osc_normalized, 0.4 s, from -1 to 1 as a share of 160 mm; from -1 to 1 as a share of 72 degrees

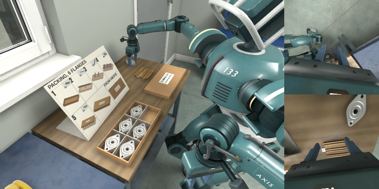R 349 -574 86, 0 1 -100, -57 -82 -1, 80. L 310 298 180, 0 0 -100, 100 0 0, 36. Base. Camera 515 496 679, -16 -76 -63, -98 21 0

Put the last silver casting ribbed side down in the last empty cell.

[0.004, -0.597, -0.058, -0.001, -0.003, 0.054, -0.46, 0.000, 0.000, 0.000, 0.000, 0.000, 0.000, 0.34, 0.000, 0.000, 0.000]
